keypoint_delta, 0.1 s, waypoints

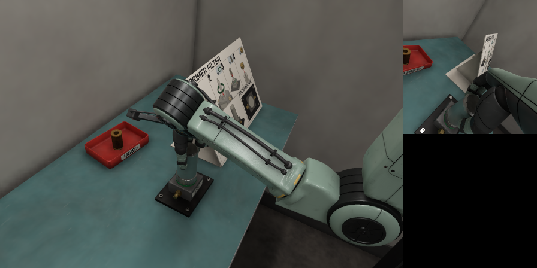R 8 492 524, 1 100 0, 33 0 95, 48, tips 19 22 149, 32 89 150, 8 89 150, -14 51 67. Camera 636, 5 63 78, 100 -9 0

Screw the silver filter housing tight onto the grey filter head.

R500500501521498484479500512t500496499i500505500m500505500r501498507
